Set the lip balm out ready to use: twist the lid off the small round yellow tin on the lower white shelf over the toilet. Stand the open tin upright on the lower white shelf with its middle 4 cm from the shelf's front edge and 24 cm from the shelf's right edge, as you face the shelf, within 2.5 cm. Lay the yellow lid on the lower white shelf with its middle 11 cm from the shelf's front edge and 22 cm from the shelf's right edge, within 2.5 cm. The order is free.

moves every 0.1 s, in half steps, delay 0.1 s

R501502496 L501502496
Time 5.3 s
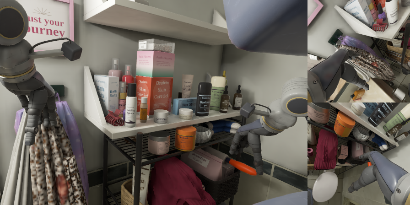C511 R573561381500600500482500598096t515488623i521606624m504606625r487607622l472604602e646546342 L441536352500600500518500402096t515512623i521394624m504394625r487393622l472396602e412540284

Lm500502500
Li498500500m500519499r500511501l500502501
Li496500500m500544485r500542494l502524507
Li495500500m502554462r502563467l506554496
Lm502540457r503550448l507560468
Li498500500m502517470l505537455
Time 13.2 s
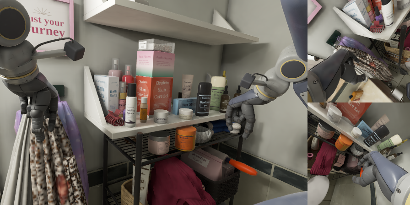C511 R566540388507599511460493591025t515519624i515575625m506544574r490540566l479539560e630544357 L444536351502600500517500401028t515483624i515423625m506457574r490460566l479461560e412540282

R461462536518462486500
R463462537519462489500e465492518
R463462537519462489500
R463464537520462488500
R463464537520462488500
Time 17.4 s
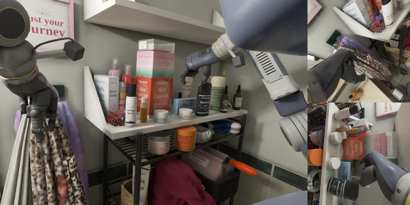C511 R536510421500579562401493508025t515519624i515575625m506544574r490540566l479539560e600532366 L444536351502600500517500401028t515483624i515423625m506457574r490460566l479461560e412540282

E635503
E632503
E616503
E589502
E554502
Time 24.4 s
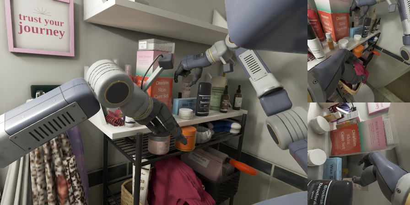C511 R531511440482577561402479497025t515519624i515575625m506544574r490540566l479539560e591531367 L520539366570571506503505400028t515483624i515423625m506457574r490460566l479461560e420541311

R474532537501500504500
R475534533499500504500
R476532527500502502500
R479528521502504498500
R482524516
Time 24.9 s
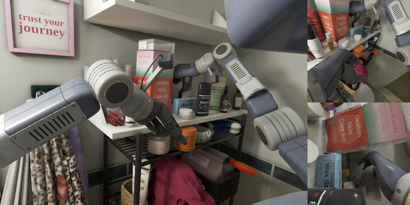C511 R524520450480577561403476498025t515519624i515575625m506544574r490540566l479539560e584532367 L520539366570571506503505400028t515483624i515423625m506457574r490460566l479461560e420541311

R488518510503502496500
R493512507
R498506502
hold
hold
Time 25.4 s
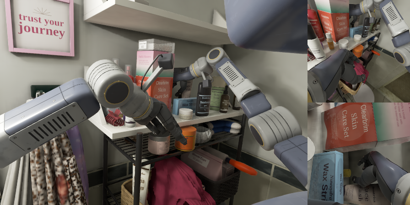C511 R521524454482576563402478499025t515519624i515575625m506544574r490540566l479539560e580532367 L520539365570571506503505400028t515483624i515423625m506457574r490460566l479461560e420541311

hold
R498508502503502496500
R493516507505502493500
R490522511508502489500
R492524511508502485500
R495526509511500481500
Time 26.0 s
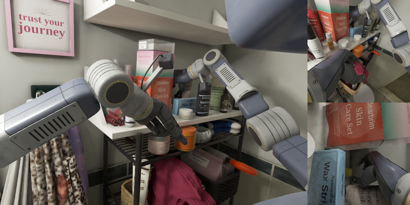C511 R520527456487575565401483499025t515519624i515575625m506544574r490540566l479539560e578533367 L520539365570571506503505400028t515483624i515423625m506457574r490460566l479461560e420541311

R499526510513498480500
R499530508513496478500
R499530508512494475500
R499526506511494479500
R500520502509494483500
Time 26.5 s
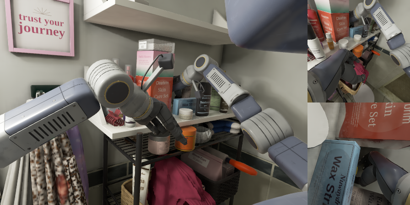C511 R520534460500568573400504496025t515519624i515575625m506544574r490540566l479539560e574533366 L520539365570571506503505400028t515483624i515423625m506457574r490460566l479461560e420541311

hold
R504514501
hold
Rt500509500i500492500
Rt500513500i500488500
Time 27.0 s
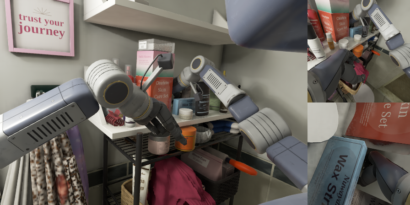C511 R519535460503565576401512493025t515519624i515575625m506544574r490540566l479539560e573534366 L520539365570571506503505400028t515483624i515423625m506457574r490460566l479461560e420541311

Ri500488500
Rt500504499i500496499m500500499l500500499
Rt501507497i502492497m500500497r500501498l500500498
Rt501511496i502489496r500500497l501500497
Rt501511497i501490497m500500497r500500497l501501497
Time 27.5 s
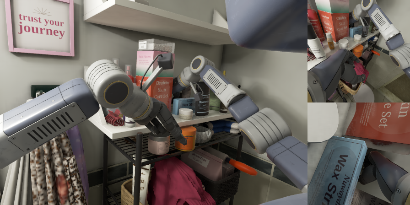C511 R519535460503565576401512493014t515526624i515567625m506544573r490540565l478539559e573534366 L520539365570571506503505400028t515483624i515423625m506457574r490460566l479461560e420541311

Rt501511498i501490498m500500497r500500497
Rt500507499i500494499m500500497r500500497l501501498
Rt500504499i500496499m500500497r500500497l500500498
Rm500500497l500500498
Rt500504499r499501499l500501498
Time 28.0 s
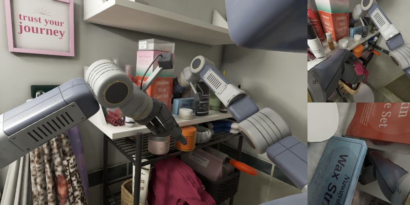C511 R519535460503565576401512494013t515527624i515567625m506544568r491540561l479540555e573534366 L520539365570571506503505400028t515483624i515423625m506457574r490460566l479461560e420541311

R504510501l500501499
R504506499500500500500
R503500496
R505494497
R503490494
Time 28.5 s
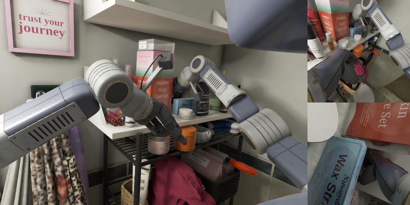C511 R519535460503564577401513493014t515527624i515567625m506544566r490541559l478541553e573534366 L520539365570571506503505400028t515483624i515423625m506457574r490460566l479461560e420541311

R503484490
R504482488
R504484488
R503488492
hold
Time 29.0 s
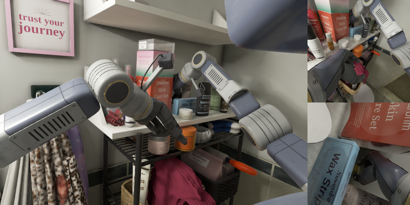C511 R520531458503565576401512493013t515527624i515567625m506544566r490541559l478541553e573531365 L520539365570571506503505400028t515483624i515423625m506457574r490460566l479461560e420541311

R503498496
hold
hold
hold
Le507524521
Le517554547
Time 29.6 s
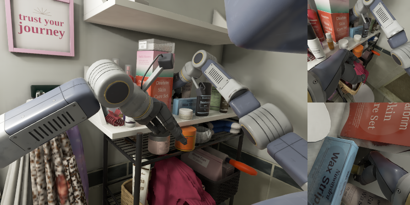C511 R520531458503565576401512493013t515527624i515567625m506544566r490541559l478541553e573531365 L520539365570571506503505400028t515483624i515423625m506457574r490460566l479461560e420541311

Le528566559
Le534564557
Le543558555
Le543552549
hold
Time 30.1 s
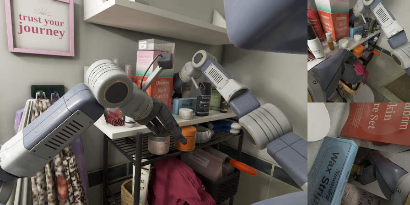C511 R520530459503565576401512493013t515527624i515567625m506544566r490541559l478541553e573531365 L520539366570571506503505400028t515483624i515423625m506457574r490460566l479461560e427557326

hold
hold
R503496492497502506500
R505492491495502509500
R510490489494502513500
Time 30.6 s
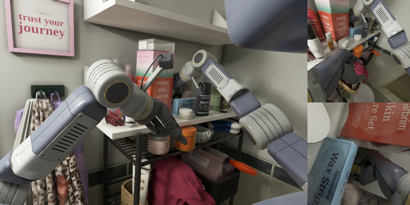C511 R520530458502565576401510494013t515527624i515567625m506544566r490541559l478541553e573531365 L520539365570571506503505400028t515483624i515423625m506457574r490460566l479461560e430561329

R512486486491502519500
R513482482489502521500
R515476478487502520500
R520470471485500520500e528492502
R523466465485498518500
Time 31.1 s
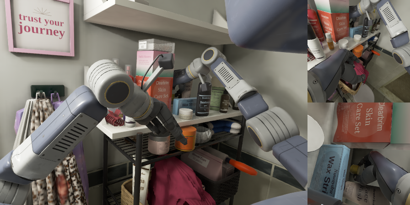C511 R522525454492572569400493496013t515527624i515567625m506544566r490541559l478541553e579533367 L520539366570571506503505400028t515483624i515423625m506457574r490460566l479461560e430560329

R528466462488498514500
R528466458493498509500
R527468453495498503500
R524470449496498499500
R516476444499500496500
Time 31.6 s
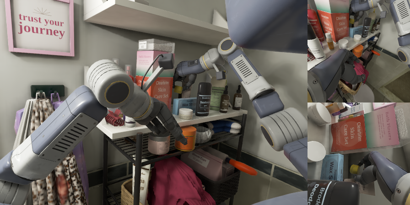C511 R529516444483577562402482495013t515527624i515567625m506544566r490541559l478541553e588533367 L520539365570571506503505400028t515483624i515423625m506457574r490460566l479461560e430560329

R513484441503500494500
R513494439503500494500e538514501
R513500437503500494500t500506499i501495499r500501500e536516501
R517508426503498490500t500507499i501494499r500501499e534522501 L506500501
R519514412506496489500t500508498i501492498m500501499r500501498l500500499e540524500 L509498505500500498500
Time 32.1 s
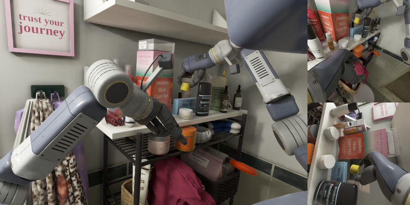C511 R533512428487576563401487495013t515527624i515567625m506544566r490541559l478541553e597536368 L520539365570571506503505400028t515483624i515423625m506457574r490460566l479461560e430561329

R522518402506496487500t500509498i501491498m500501498l500500498 L515496510
R525522399506492487500t501510498i502490498m500501498r500501498 L522494515498498498500
R528538401508484497500m500500498r500501498l500501499 L529490520499498496500
R531554410512478512500 L533488525499500496500
R534560422513474520500m500500499r500501499 L534490529497500495500
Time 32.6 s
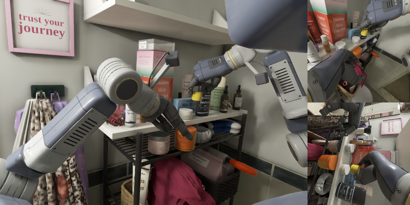C511 R539518403488572568401496487013t515528624i516567625m506545564r490542557l478541551e609546367 L525537370572569506504504400028t515483624i515423625m506457574r490460566l479461560e434558332

R532560430513474522500e537618481 L532490527
R525554437511476520500e530604474 L527490522499498496500
R520546444510480518500e516592472 L520492517
R515536454508484513500 L514494512500498498500
R511530465506486511500 L513496508
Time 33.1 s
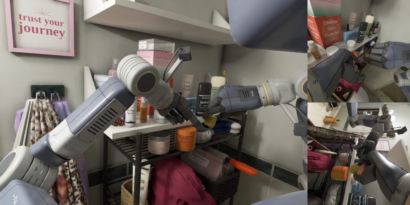C511 R546533384461559571408481465013t515528624i516566625m506545563r490543556l478542551e618575362 L533534377574567504504502400028t515483624i515423625m506457574r490460566l479461560e440555338

R510522475505490509500t502509498i500492498 L511496508500500498500
R507514483503494505500t501505499i499495499 L507498505498500498500
Rt501504499i499496499m500500502r500499501l501499501
R501502496i500496499r500499502l501499502
Rm500499503r500499502
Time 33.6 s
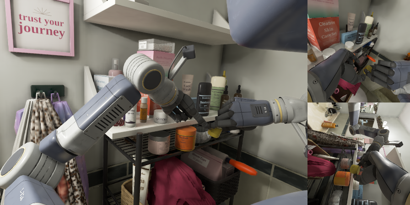C511 R548537379452553570413477457013t515527624i515567625m506545563r490543556l478542551e618586358 L536533379575566504505501400028t515483624i515423625m506457574r490460566l479461560e443554339

Rr500500502
hold
hold
L501502496
L501502494
hold
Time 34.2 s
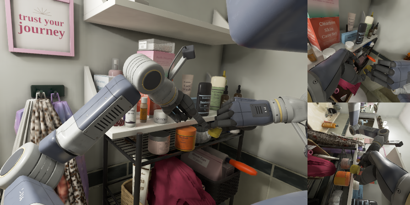C511 R548537379452553570413477457013t516527624i515567625m506544566r490542559l479541553e618586358 L536533379575566504505501400028t515483624i515423625m506457574r490460566l479461560e443554339

hold
hold
L507508497504500499500t500497500i500502500
L515516494508500499500t500490499i501509499m500500498r500500498l500500499
L523522493512502500500t500496500i501503500m500499500r499500500l501500500
L527524494512502500500t500501500i500499500m500500501l500500501
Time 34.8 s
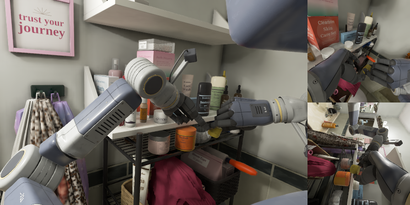C511 R548537379452553570413477457013t516527624i515567625m506544566r490542559l479541553e618586358 L537535379575566506505504400023t515480624i515426625m506457574r490460566l479461559e443556339

L529526496510502499500t500505501r500500501l500500501
L529522496t500502500i499500500
Rt499504499m500500501l500500501 L523516497504500501500
L516510498
L508506497500500500500
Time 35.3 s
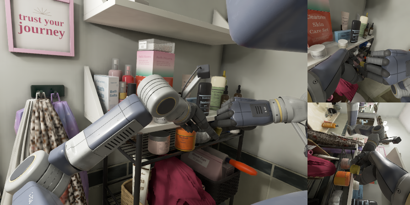C511 R548537379452553570413477457013t515527624i515567625m506544566r490542559l478541553e618586358 L545540379575565510504512401024t515480624i515426625m506457574r490460566l479461560e445559341

hold
hold
Lt500496500i500503500
Lt500488500i500511500
hold
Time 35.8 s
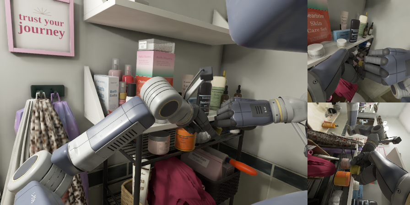C511 R548537379452553570413477457013t515527624i515567625m507544567r490542559l478541554e618586358 L546541379575565510504511401021t515478624i515428625m506457574r490460566l479461560e446560341

Lt500497500i500503500l500500499
Lt501486496i502514496m500500498r500500498l500500498
Lt503474490i505526490m500500497r500500497l501500497
Lt503468487i505531487m500500497r500500497
Lm500500497r500500497l501499497
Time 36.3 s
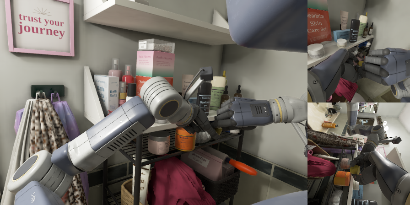C511 R548537379452553570413477457013t514527624i515567625m507544567r490542559l478541554e618586358 L546541379575565510504511401014t515473624i517432625m506457572r490460564l479461558e446560341

Lt504468487i502533486m500500497r500500497
Rt501505499i501494499 Lt506469488m500500497r500500497l500500498
Rt500503500i501495499m500501500l501500499 Lt508469487m500500497r500500497l500500498
Ri501496499
Rt500501500i500499500m500500499l500500501 Lt506467487i505532487m500500497r500499497l500499498
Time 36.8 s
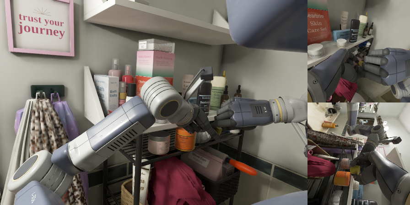C511 R548537379452553570413477457013t514527624i515567625m507544567r490542559l479541554e618586358 L546541379575565510504511401013t515473624i515433625m506457567r490460559l479460554e446560341

Rt500500499i499501500m500499500l499500501
Rt501498499i500503500 Lm500500497l500499498
Rt501497500i500504500 Lm500499498r499499499
Rt500496500i500504500
Rt500497500i500504500
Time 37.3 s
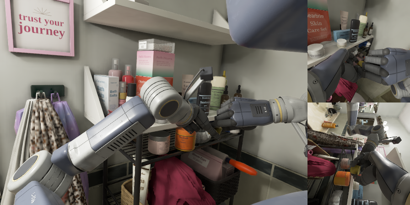C511 R548537379452553570413477457017t515525624i515571625m507543566r490542559l478541554e618586358 L546541379575565510503511401014t517473624i515433625m506456564r490459557l478459551e446560341

Lt503467487m500499499r500498499l500499499
hold
R501500496i500502500
R501498496500502502500
R501496496491514505500
R501496494478530509500
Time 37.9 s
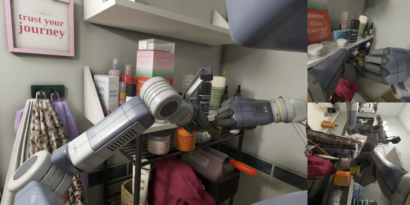C511 R548537379452553570412475459021t515522624i515574625m507543566r490542559l478541554e618586358 L546541379575565510504512401014t517473624i515433625m506455563r490457556l478458550e446560341

R497496493462552515500t500499500i500499500m500500503r500500502l501500501
R495494495449570519500m500500505
R495494495445578520500t500498501m500500506l500500502
R494494497446576523500r500500502e509394520
R494496499459560518500m500500503l500500502e526398502
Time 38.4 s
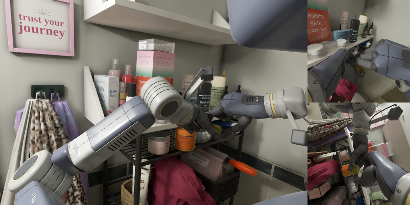C511 R549536378482577561413458527022t514521624i515573625m507543572r490542561l478541556e621572361 L546541379575565510504512401014t517473624i515433625m506455563r490457556l478458550e446560341

R496500499472540512500r500500502e532420490
R500502498485520508500r500500502
Rl500500501 Lt502467487
Rr500499501l500499501
Rr500499501
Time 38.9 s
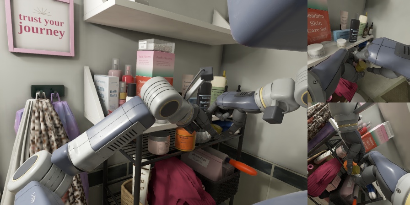C511 R549536378490586550427459555023t514520625i515573625m507543574r490542564l478541558e625555361 L546541379575565510504512401014t516473624i515433625m506455563r490457556l478458550e446560341

R499500496l501499501
Rr500499501
R497502495499498492500e507474493
R490502499495496477500r500499501e510440489
R490502499494496475500t501504499i500498500e503444494
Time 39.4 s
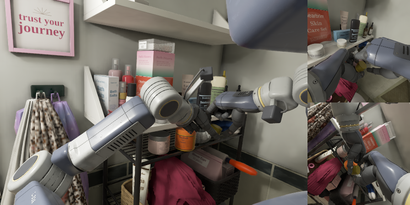C511 R548537378494587549425464555023t514520625i515573625m507543574r490540566l479539559e626553361 L546541379575565510504511401014t516473624i515433625m506455563r490457556l478458550e446560341

Rt501510498i501492499m500501498r500500499l500500499e498474498
R498502498500498498500t501508500i500494500m500501500r499500500l500500501
Rt500504500i500494500
Rt500505499i500494499m499500500r500500499l501500500
Rt501515495i502485495m500500497r500500497l501500497
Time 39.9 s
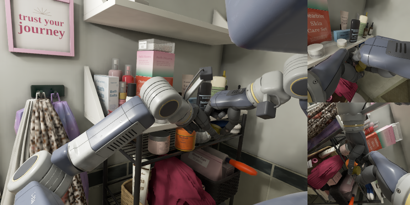C511 R547537378500588547421471554014t515527624i515568625m507544574r490540566l478539560e626546360 L546541379575565510504511401014t516473624i515433625m506455563r490457556l478458550e446560341

Rt502522492i503479492
Rm500500497r500500497
Rt502523492i504477492m500500497r500500497l500500498
Rm500500497l500500498
R501500496500496498500m500500497r500500497l500501498
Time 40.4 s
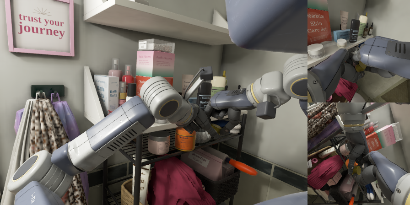C511 R547537378500588547421471554011t516529623i516566625m506544569r490540561l479540556e626546360 L546541379575565510504511401014t516473624i515433625m506455563r490457556l478458550e446560341

R501500496502488498500t501520494i503480493m500500497r500501497l501501498
R501500496507478497500t501523493i503477492m500500497l501501498
R503502494509468495500t501525491i503475490m500500497r500501498l500501498
R503502494511462495500r500501498l500500498
R503502496513458496500i503474490m500501498l500501498 Lt500466487i506531487
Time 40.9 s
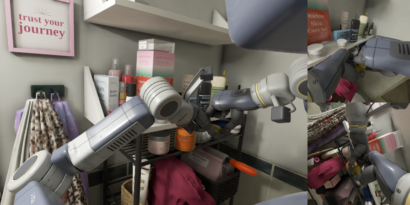C511 R547537378494586551411472537011t518530623i517567625m507544564r490541558l479541552e627551360 L545541379575565511504512401014t517473624i515433625m506455562r490457556l478458550e446560341

R503502496513452496500t498524492r500501499
R503502496513446494500
R503502496517440492500
R505504497520432491500t494523492r499501499
R504504499520426491500
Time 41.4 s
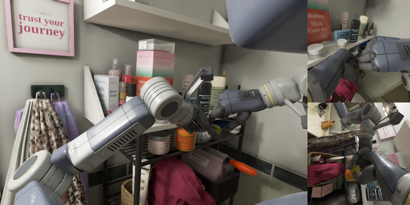C511 R548536378472579554404475486011t519530624i518567625m506545563r490542556l478542551e626565360 L545541379575565511504512401015t517475625i515435624m506455562r490457556l478458550e446560341

R506502501522422491500e470514514 Lt501464485
R506502501524422489500t502523492r500501500e484490510
R506502501522426489500e499468506 Lt501466486
R504502501518438490500t503524491e510456501
R504500501515452494500e514454498
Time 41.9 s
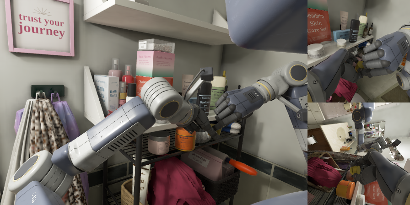C511 R548537378444574537437491423011t515530624i518566625m506545563r490543556l478542551e621566362 L546541379575565511504512401015t514474624i515434625m506455562r490457556l478458550e446560341

R504500499511470495500e510466497
hold
R501502496502496498500
hold
hold
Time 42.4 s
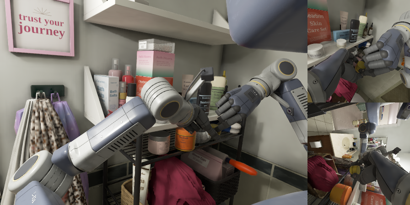C511 R548536378439573530453497412011t517529624i518566625m506545563r490543556l478542551e623560362 L546541379575565511504512401015t514474624i515434625m506455562r490457556l478458550e446560341

Rt500512496i500487496 Lt503470489i505527490
Rt501500500i500499500 Lt503473491i505524492
Rt500499500i500501500 Lt502475492i503522493
Rt500498500i501503500 Lt502477493i500521493
Rt499497500i501504500 Lt503478493
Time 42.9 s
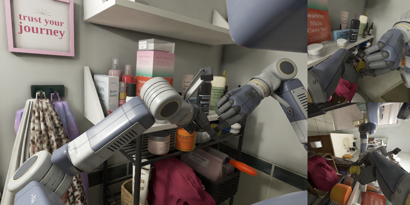C511 R548536378439573531452497412014t518527624i518567625m506545563r490543556l478542551e623560362 L546541379575565510504512401015t513473624i517433625m506455562r490457556l478458550e446560341

Rt498494500i500506500m500499503r500499502l500499501 Lt504479494i503520494
Rt497493500i498509501m500499507r500500504l501497503 Li503519494
Rt498495500i498510501m500498507r500499504l500499504
Rt499498500i497511501m500500506l500499503 Lt503479494i502518494
Ri497512500m500500505r500497504l500501504
